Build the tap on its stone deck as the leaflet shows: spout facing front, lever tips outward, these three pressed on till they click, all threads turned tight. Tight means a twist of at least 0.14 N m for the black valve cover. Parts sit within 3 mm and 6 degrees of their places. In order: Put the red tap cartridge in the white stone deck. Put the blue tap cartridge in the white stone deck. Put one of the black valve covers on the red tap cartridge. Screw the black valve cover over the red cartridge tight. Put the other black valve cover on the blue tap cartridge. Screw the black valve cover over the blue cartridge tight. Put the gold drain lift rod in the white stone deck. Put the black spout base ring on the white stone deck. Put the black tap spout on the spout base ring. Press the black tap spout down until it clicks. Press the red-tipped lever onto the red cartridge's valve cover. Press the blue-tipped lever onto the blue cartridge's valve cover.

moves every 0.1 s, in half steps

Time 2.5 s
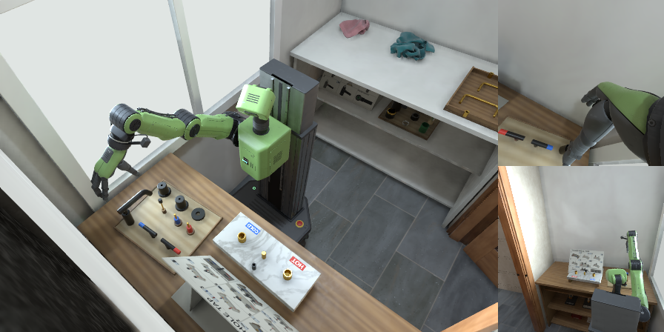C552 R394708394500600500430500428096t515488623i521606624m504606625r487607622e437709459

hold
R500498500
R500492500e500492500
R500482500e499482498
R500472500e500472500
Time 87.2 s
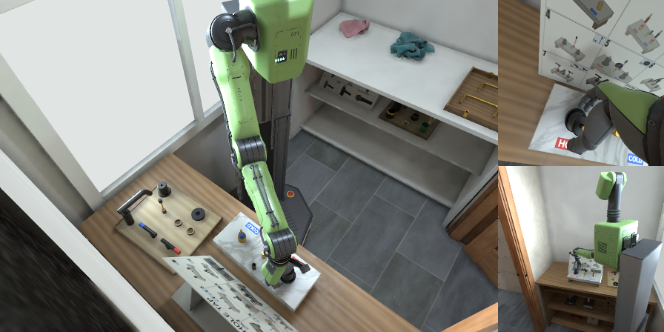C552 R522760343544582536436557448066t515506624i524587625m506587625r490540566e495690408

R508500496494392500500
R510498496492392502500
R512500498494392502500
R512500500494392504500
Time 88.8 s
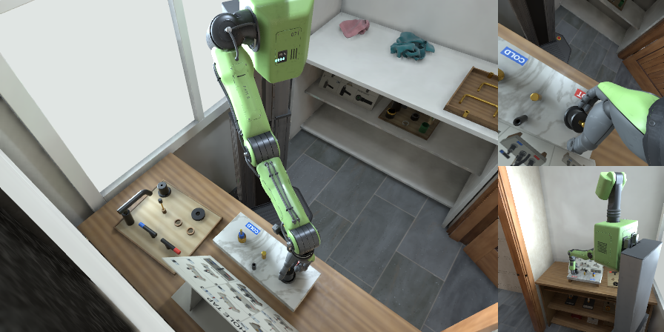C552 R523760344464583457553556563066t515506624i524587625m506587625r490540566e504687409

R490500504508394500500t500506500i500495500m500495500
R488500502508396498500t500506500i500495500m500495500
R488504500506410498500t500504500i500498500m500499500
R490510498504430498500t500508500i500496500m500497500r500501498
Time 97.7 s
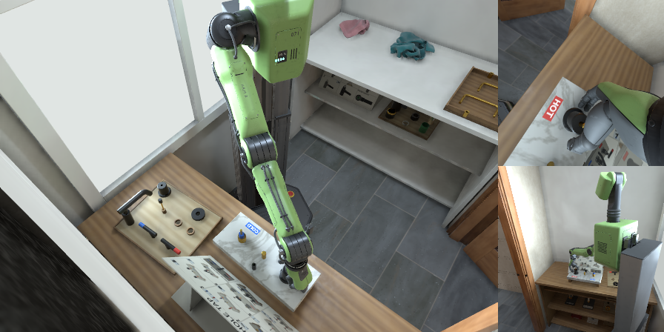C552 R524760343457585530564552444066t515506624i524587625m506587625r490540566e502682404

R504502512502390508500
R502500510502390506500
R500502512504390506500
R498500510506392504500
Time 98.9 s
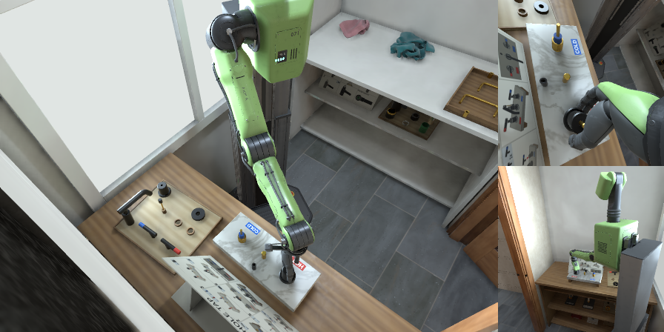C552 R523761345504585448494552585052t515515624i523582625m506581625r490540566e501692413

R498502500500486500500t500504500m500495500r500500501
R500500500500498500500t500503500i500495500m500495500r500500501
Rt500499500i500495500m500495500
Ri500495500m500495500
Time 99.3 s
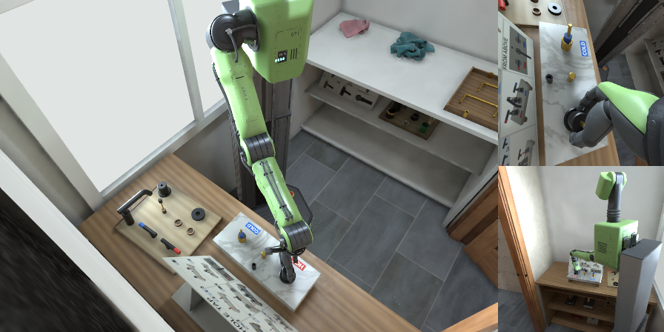C552 R523762345507586449489552585044t515516624i524575626m506575626r490540566e501692413

R500500500t500504500i500499500m500499500
Rt500512499i500497500m500497499r500500497
Rt501518497i499494499m500494498
Rm500493498r500500497
Rt500516497i499491498m500490497r500500497
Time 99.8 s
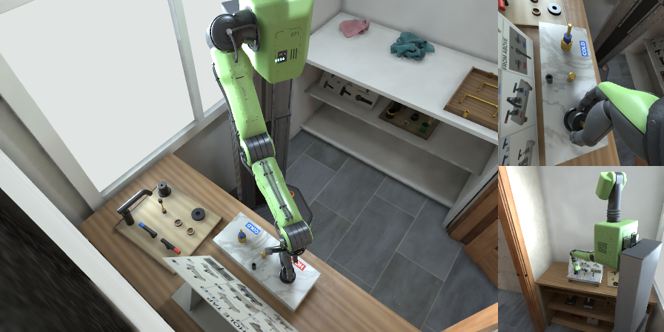C552 R523761345507586449489552585041t516519624i523575626m506575625r490540563e501692413

Rr500500497
Rr500500497
hold
Rm500491498r500501497
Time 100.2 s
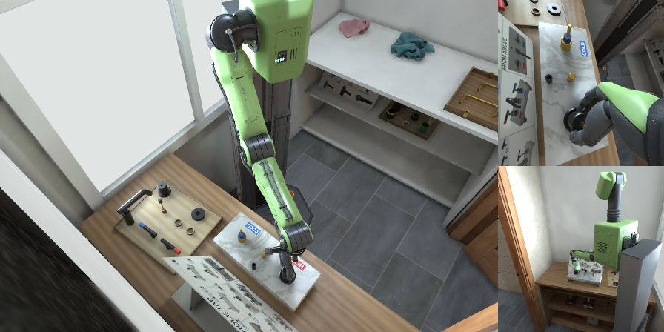C552 R523762345507586449489551585040t516519624i524573625m506575625r490540559e501692413

R500498500498504500500
R502500500498528502500
R506500500496556502500r500501498
R508500498492582502500
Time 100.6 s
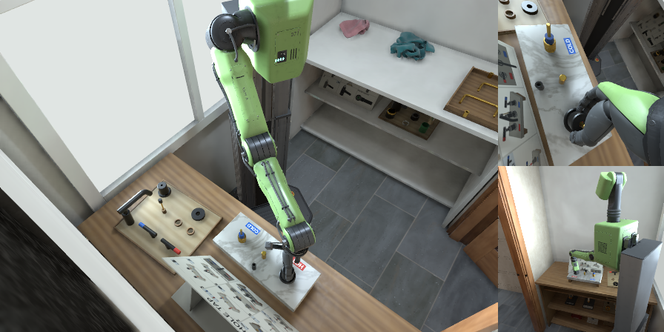C552 R523762345491585448513552584040t516519624i524573625m507575625r490542556e502691412

R510500496492598502500
R510500494492604502500
R508500492492606500500i499495499r500501500
R506500490490608498500
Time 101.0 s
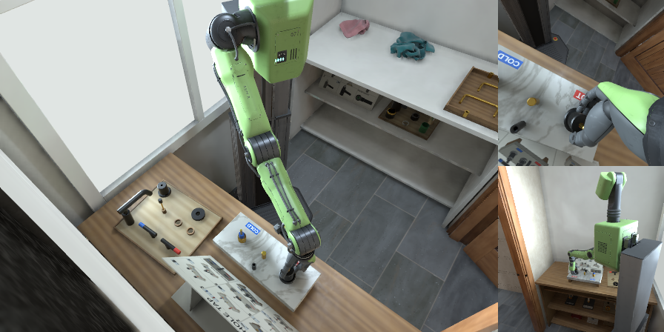C552 R524762345454583467568556547042t516516625i523572625m507574625r490543556e505687409

R502500488492608498500
R500500488494608498500
R498500486494610496500
R494500486496610494500
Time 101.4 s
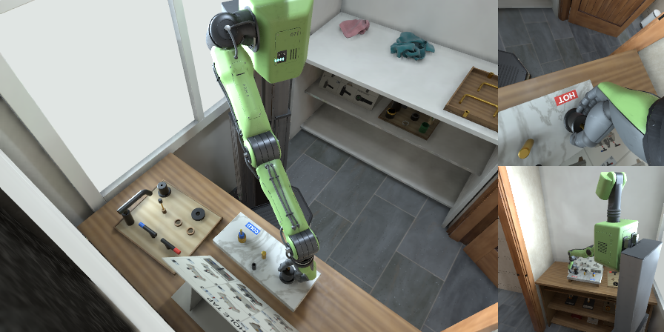C552 R524762344446583508581555479042t514516625i523572625m506574625r490543556e505682405

R492498486498610494500
R490500488500610494500t503519497i500496500m500492498
R488500488500612494500
R486500492502612494500
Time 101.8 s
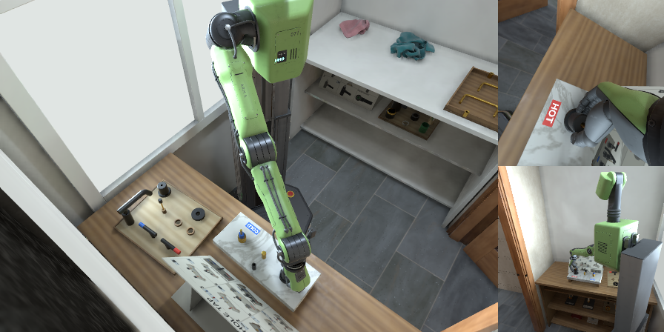C552 R524762343473586544541551425041t513518625i524572625m506574625r490543556e502682403

R484500494504610494500t505518497
R484502496504610496500
R484502500506610496500
R486502504508610498500
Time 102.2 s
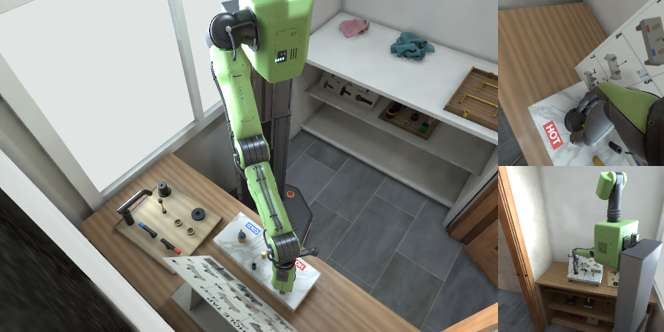C552 R523762343513585551482553417041t515518625i524572626m506575625r490543556e497686406

R488502506508608498500
R490502508508608500500
R494502510510608500500
R498502510510606502500
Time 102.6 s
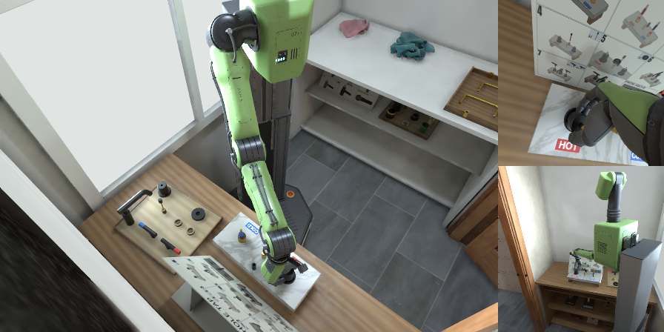C552 R522762343551582524425557466042t517517625i524573626m507575625r490543556e494691410

R500502510510606502500
R504502510508606504500
R506502512506606504500
R508500510504604504500
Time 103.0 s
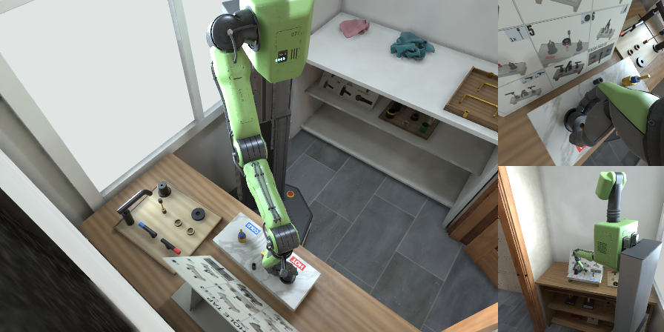C552 R522762344552584484423554533042t515517625i524572625m506574625r490543556e495693413

R510500510504602506500
R510500508502588504500
R510500506500570504500
R508502504500540502500
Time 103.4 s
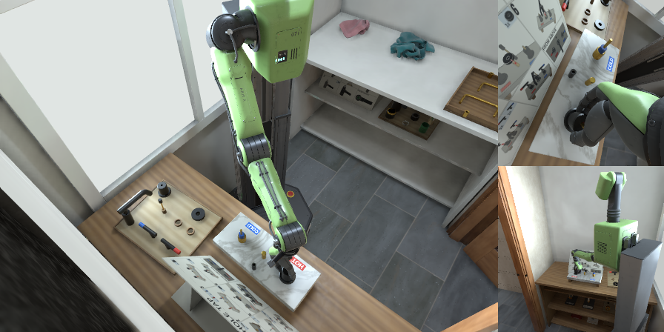C552 R522762344533586460451551570041t515518625i524572626m506575625r490543556e498693413

R504502502500514500500
hold
hold
Rt502513497i499496499m500493498
Rt501505500i500499500m500498500
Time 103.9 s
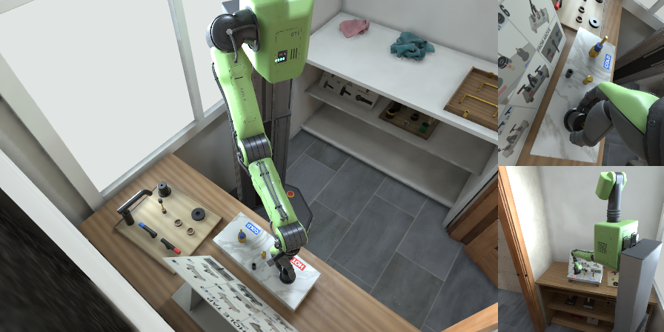C552 R522762345530586459455551573042t515517625i524573626m506575626r490543556e499693413

Rt500499500i500501500m500501500
Rt500498500i500502500m500503500
Rt500497500i500503500m500504500
R502500500t500496500i500504500m500505500
Rt500495500i500507500m500505500r500498504
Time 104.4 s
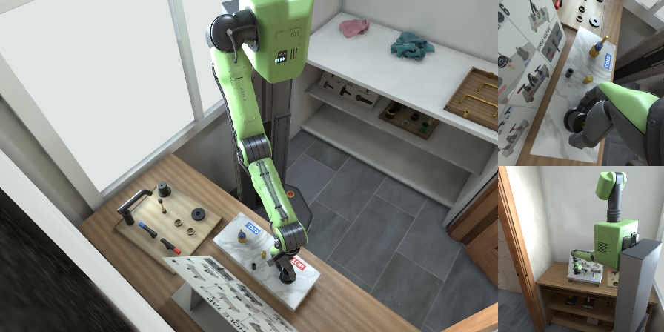C552 R522762344530586458455551573051t515513625i524577626m507580626r490543556e499693413

Rt500497500m500503500r500497506
Rr500498507
Rr500499506
R500500500500494500500t500497500i500504500m500504500r500500504
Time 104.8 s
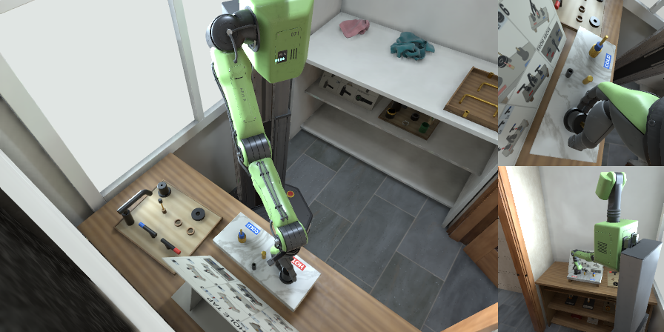C552 R523762345531586458455551573056t515511625i524582626m507582626r490540565e499693414

R498496498500472498500t500495500i500506500m500506500
R494492494500444496500
R494494492498420494500i500502500
R494498490498404494500
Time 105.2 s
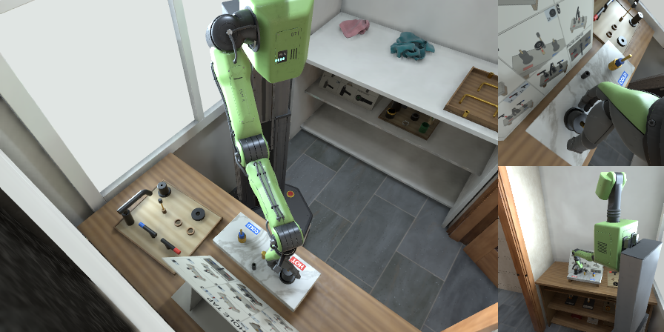C552 R522761344549584477428554544066t515506625i524587626m507588625r490540566e497693413

R496502490498396494500
R498500490496394494500
R502500490494394494500
R502500490494394496500
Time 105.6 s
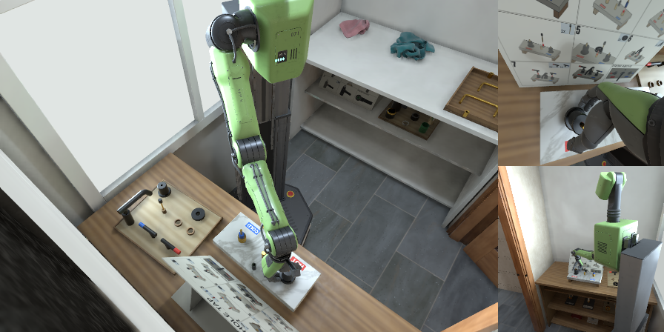C552 R522761343554582518421557478066t515506625i524587626m507588625r490540566e495692411

R504500492492394498500
R506498492492394498500
R508498494494392500500
R510498496494390502500
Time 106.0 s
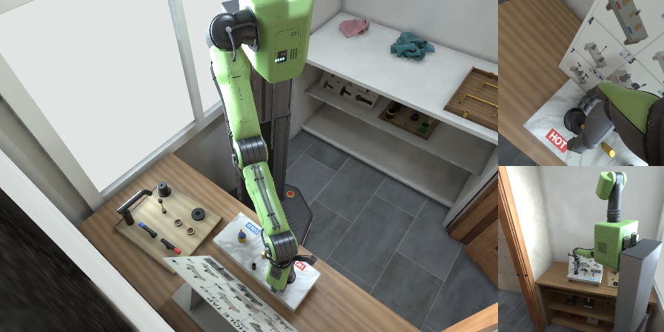C552 R522761343525584549464555425066t515506625i524587626m507588625r490540566e496688407

R512500498494390502500
R512500500494392504500
R512500502494390504500
R512500506496390506500
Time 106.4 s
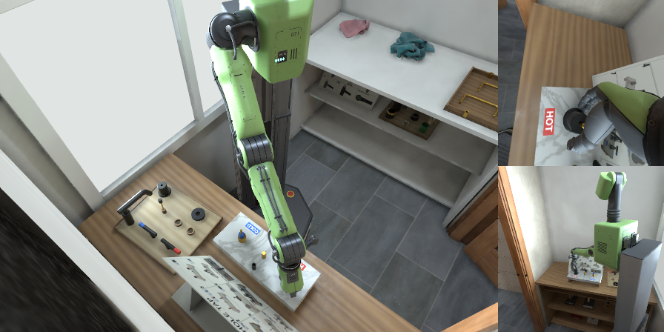C552 R523761343480586547531552420066t515506625i524587626m507588625r490540566e499683404

R512500508498388506500
R510500508500388508500
R508500510500390508500
R504500510500390506500
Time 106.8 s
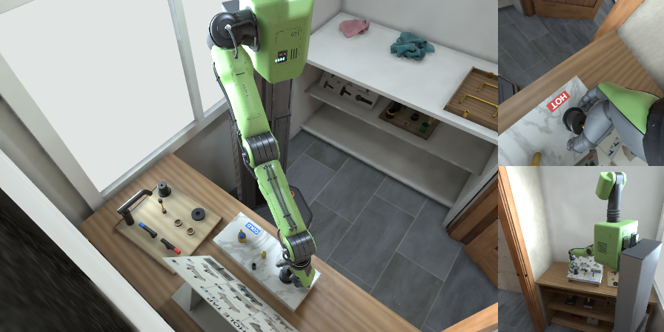C552 R524761343447584514578554469066t515506625i524587626m507588625r490540566e503682403

R502500512502390506500
R500500512504390506500t500503500i500496500m500496500
R496500510506390506500t500504500m500495500
R494502510506392504500t500504500i500496500m500495500
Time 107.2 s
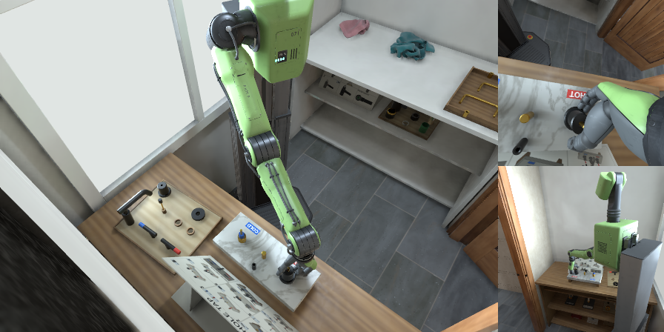C552 R524761344448582476577557530061t515508625i524584626m507584626r490540566e505686408

R496504506506408502500t500503500i500496500m500496500
R496508504506428502500i500499500m500499500
R498504500502458500500t500510499i500495500m500495499r500500499
R498502500t500504500i500495500m500495500r500500501
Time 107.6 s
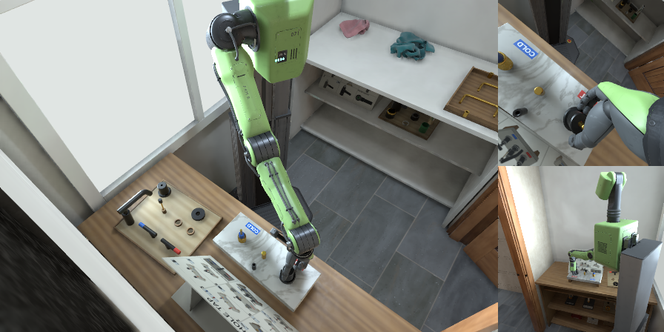C552 R524762344467583455549556567050t515515624i524581626m507579625r490540565e504688410

Rt500504500m500495500r500500501
Rt500498500i500495500m500495500
Ri500495500m500495500
Rt500499500i500495500m500495500
Ri500494500m499500500
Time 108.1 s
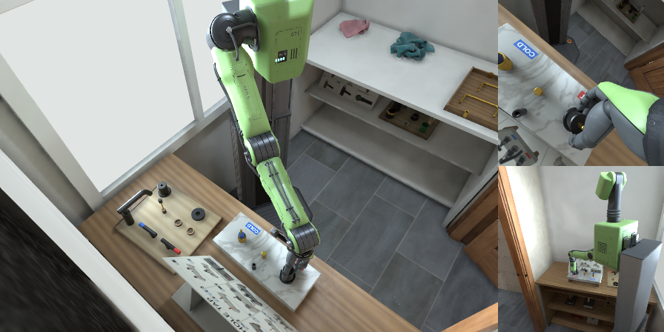C552 R524762345467583455549556567048t515513625i524577626m506573626r490540566e504688410

R496502496i500493500m500501500
R496502496500500500500
Ri500492499
Ri499492499
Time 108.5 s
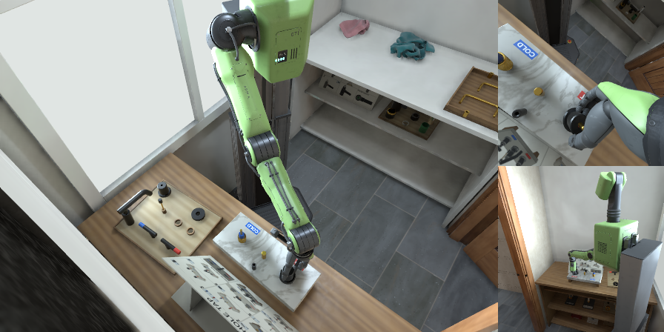C552 R524762345467583456549556567046t515513625i524573626m506574625r490540566e504688410

Rt500505499i499496499m500498499
Rt500509499i499494499m500496499r500500498
Rr500500497
Rt500508499i499493499m500495499
Rt500509499r500500497
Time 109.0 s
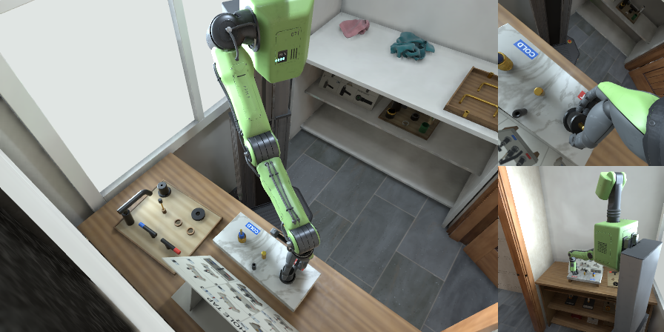C552 R524762345467583456549556567044t515515624i524572626m506574625r490540564e504688410

Rt501510499i499492498m500494498r500501498
Rt501512499r500501498
R498500496500504500500
R498498494498528500500t500514498i499491498m500493498r500501498
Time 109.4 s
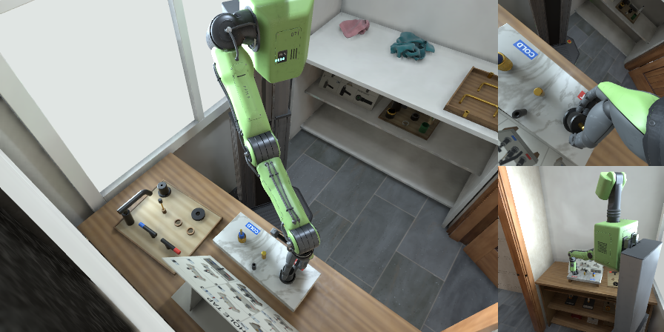C552 R524762345466583456550555567043t515515624i524572625m506573625r490541561e505688410

R500500492494558500500t501515498m500492498
R502500488494584500500t502516498i499490498m499491498r500500498
R500500486494602498500t502518497
R498500486492608496500t502519497i498489498m499490497r500500499
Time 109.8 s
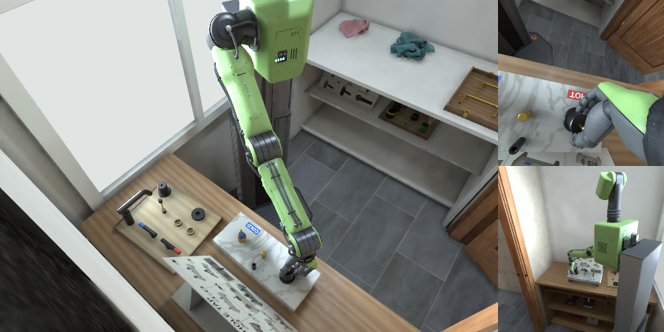C552 R524762344447582480578557526043t514515624i524572625m506573625r490542559e505683406

R496500486494610496500t502520496
R492500488496610496500t503521496i498488497m500490497r500501499
R490500488498610494500t503522496
R488500490500610494500t504523496i498487497m500489497r500501499
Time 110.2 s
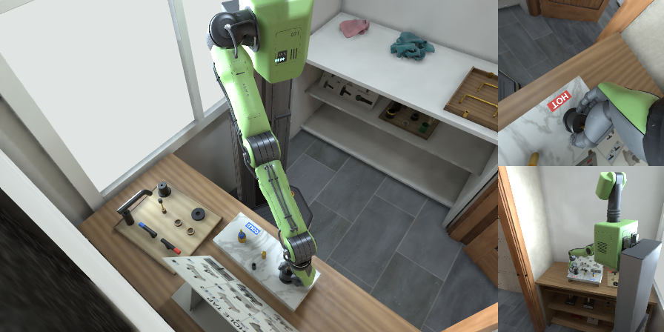C552 R524762343451584522573554457041t514516624i524571625m505572625r490542558e504680402

R486498492500610494500t504524495i498487497r500500499
R486500494502612494500
R486500496504612494500t504524495i498486497m501488496r500500499
R486500498504610494500
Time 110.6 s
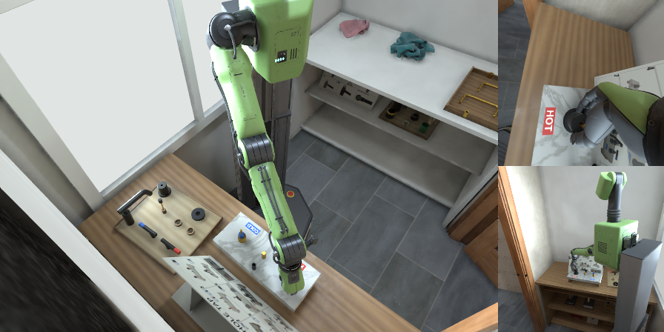C552 R523762343488586550518552416040t514517624i524571625m505572625r490543557e499683403

R486500502506610496500
R488500506508608496500
R490502508508608498500
R492502510510608498500
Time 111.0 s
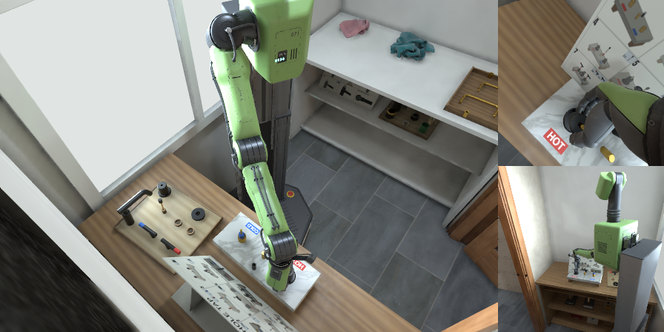C552 R522762343533584544453555431041t515516624i524571626m506572625r490543556e495689408

R496500512510608500500
R500500514510606500500
R504500514508604502500
R508500514508590502500
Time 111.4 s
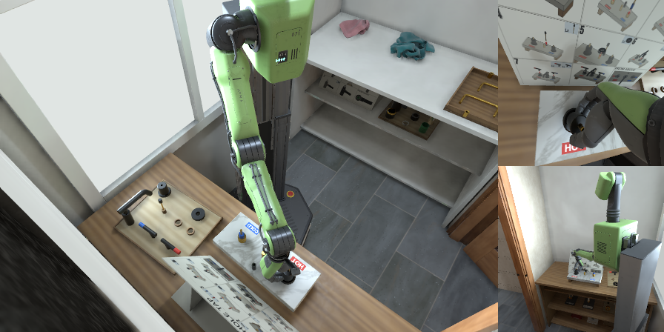C552 R521762344555583510418556488042t513515625i524570625m507572625r490543556e494693412

R508500512506572502500t506527494i498488497m499489497r500501499
R508500510504542502500
Rt511528494
R510500504
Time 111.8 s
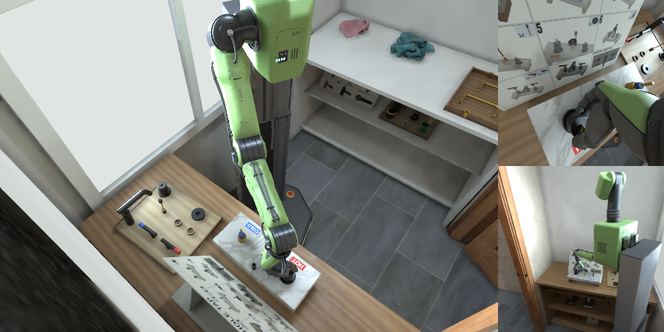C552 R521762344555583493418555517040t509514624i524568625m506571625r490544556e494694413

Rt513528494i498490497
R510500504502504498500
R510500506502524500500
R510500506502544500500t514528494
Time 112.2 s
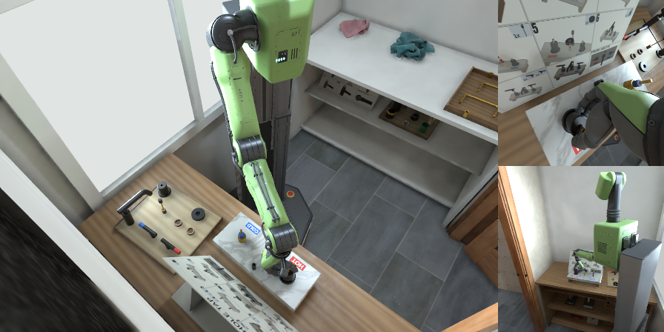C552 R521762345555583492419555520040t510514624i524568625m506569624r490544556e495694414

R512500504502552502500
R512500502502552502500t516528494m500494498
R510502500502534500500t519528494
hold
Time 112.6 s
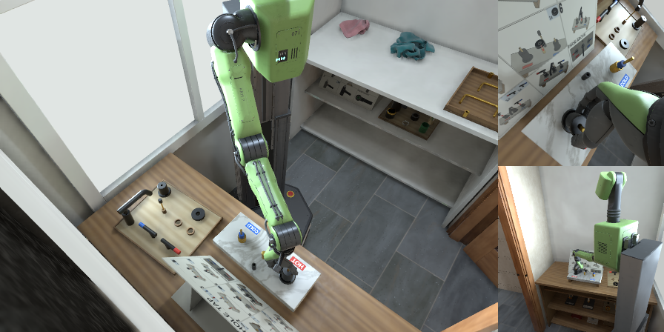C552 R522762345547585475430553548039t512514624i524568625m506569624r490544556e496694414

hold
Rt511522496i498493498m500495498
Rt504507500i499497500m500498500
Rt500499500i500501500m500501500
Rt500498500i500502500m500502500
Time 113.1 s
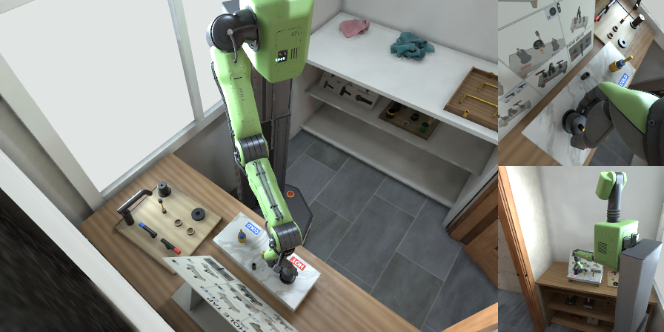C552 R521762345546585475431553549041t512513625i524568625m506569624r490544556e496694414

Rt501497500i500503500m500504500
Rt501497500i500504500m500505500
R506498500t502493499i500515500m500512501r500498504
Rt502497500i500516500m500511501r500499505
